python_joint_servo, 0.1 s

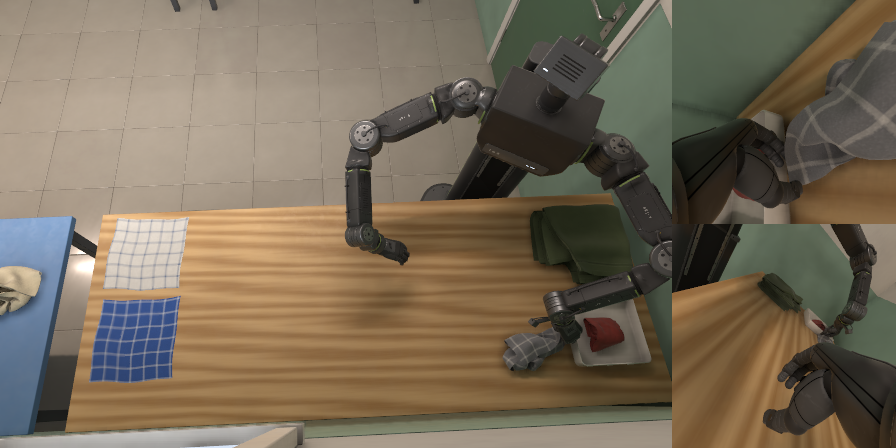R joints 66 49 -83 77 124 -74 -94, 485 -203 874, -5 13 -99, -34 93 14, 35, tips 12 16 105, 18 63 105, 3 63 105, -11 64 102, -23 65 92. L joints 92 49 -131 98 62 -80 115, 459 367 825, -32 5 -95, -45 -89 10, 26, tips 13 -21 104, 18 -59 105, 3 -59 105, -11 -59 102, -23 -61 91. Torso joints 740. Base. Camera 971 -165 2217, -34 -18 -92, -46 89 0
right.servo_j([1.155, 0.856, -1.444, 1.352, 2.156, -1.289, -1.639])
right.gripper.move(0.035)
right.move_thumb(0.012, 0.016, 0.105)
right.move_index(0.018, 0.063, 0.105)
right.move_middle(0.003, 0.063, 0.105)
right.move_ring(-0.011, 0.064, 0.102)
right.move_little(-0.023, 0.065, 0.092)
left.servo_j([1.614, 0.862, -2.280, 1.703, 1.088, -1.390, 2.014])
left.gripper.move(0.026)
left.move_thumb(0.013, -0.021, 0.104)
left.move_index(0.018, -0.059, 0.105)
left.move_middle(0.003, -0.059, 0.105)
left.move_ring(-0.011, -0.059, 0.102)
left.move_little(-0.023, -0.061, 0.091)
torso.move(0.740)
base.move(0.000, 0.000, 0.000)

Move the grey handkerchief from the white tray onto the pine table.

right.move_ring(-0.010, 0.064, 0.102)
left.servo_j([1.585, 0.843, -2.276, 1.679, 1.083, -1.376, 2.023])
left.gripper.move(0.025)
left.move_thumb(0.013, -0.020, 0.104)
left.move_index(0.018, -0.058, 0.105)
left.move_ring(-0.011, -0.060, 0.102)
